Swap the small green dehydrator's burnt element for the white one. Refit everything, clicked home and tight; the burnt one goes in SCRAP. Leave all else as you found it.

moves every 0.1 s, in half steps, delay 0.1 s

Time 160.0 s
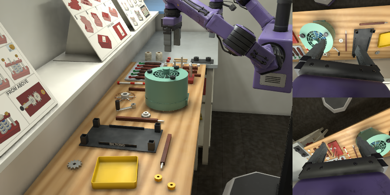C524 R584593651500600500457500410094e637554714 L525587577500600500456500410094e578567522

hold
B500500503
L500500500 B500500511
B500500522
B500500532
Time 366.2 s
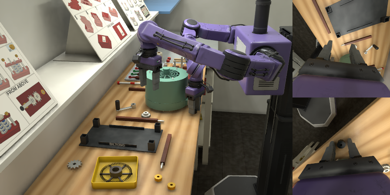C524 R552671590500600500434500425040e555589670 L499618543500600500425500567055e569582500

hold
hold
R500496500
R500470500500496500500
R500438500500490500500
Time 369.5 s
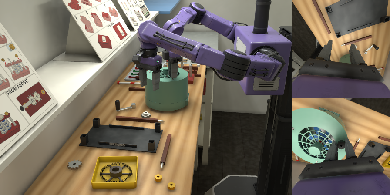C524 R527626600500600500526500403026e563567676 L499618543500600500425500567055e569582500

R504458501
R502480501
hold
hold
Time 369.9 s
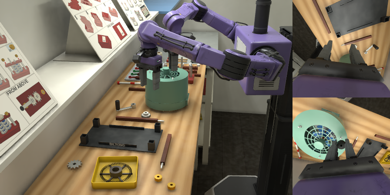C524 R527619600500600499526499403026e564565675 L499617543500600500425500567055e569582500

hold
R499518502
R499534502
R499544502
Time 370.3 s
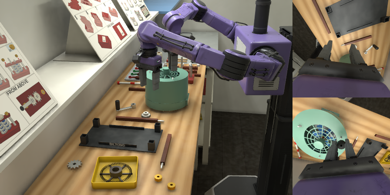C524 R527621600500600500526500403026e563566676 L499617543500600500425500567055e569582500

R498542499
R500536500
R500530500
hold
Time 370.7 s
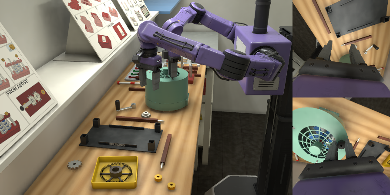C524 R526628600500600499526499403026e562569676 L499618543500600500425500567055e569582500

R502516501
hold
hold
hold
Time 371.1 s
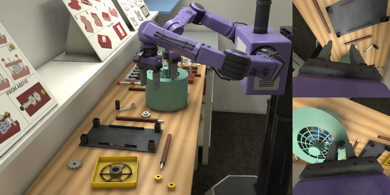C524 R526628600499600499526499403026e562569676 L499618543500600500425500567055e569582500

R500496500
R500476500
R500454500
R502442501
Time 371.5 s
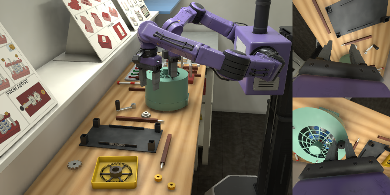C524 R526625600500600499526499403026e563567676 L499618543500600500425500567055e569582500

R504458501
R502480501
hold
hold
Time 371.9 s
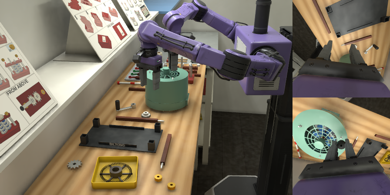C524 R527619600500600499526499403026e564565675 L499617543500600500425500567055e569582500

hold
R502518501
R502534501502500501500
R499544502
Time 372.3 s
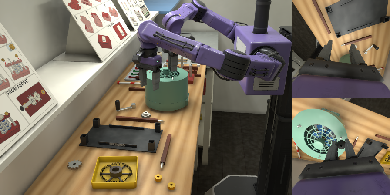C524 R527622600500600500526500403026e563566676 L499617543500600500425500567055e569582500

R498542499
R500536500
R500530500
R501518503
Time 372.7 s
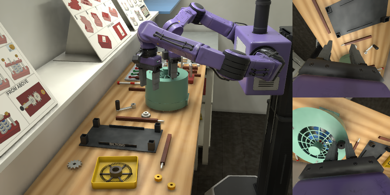C524 R526628600500600500526500403026e562569676 L499617543500600500425500567055e569582500

hold
hold
hold
hold
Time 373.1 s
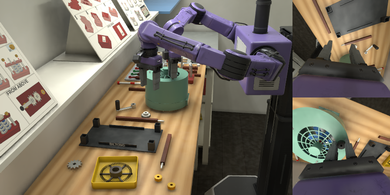C524 R526628600499600500526500403026e562569676 L499618543500600500425500567055e569582500

R502496501501498498500
R502476501
R500452500
R500442500
R502458501
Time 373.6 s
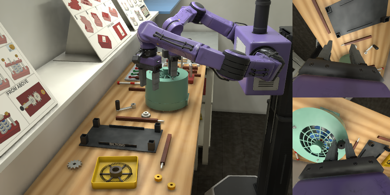C524 R526623600500600500527500404026e563566675 L499618543500600500425500567055e569582500

hold
hold
hold
hold
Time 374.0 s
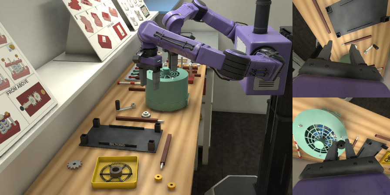C524 R527619600500600500527500404026e564565675 L499618543500600500425500567055e569582500

R500516500
R500534500
R500544500
R500542500
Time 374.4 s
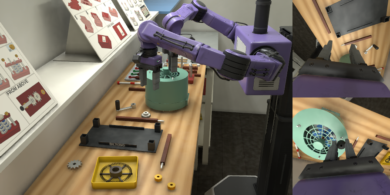C524 R527623600500600500527500404026e563567676 L499617543500600500425500567055e569582500

R500536500
R502530501
R502518501
hold
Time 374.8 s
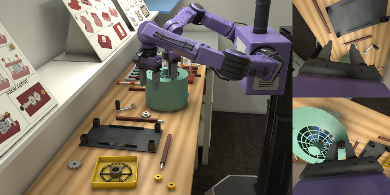C524 R526628600499600500527500404026e562569676 L499617543500600500425500567055e569582500

hold
hold
R502496501
R502476501
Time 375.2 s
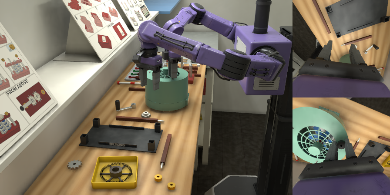C524 R526628600499600500527500404026e562569676 L499618543500600500425500567055e569582500

R500454500
R500442500
R502458501
R502480501
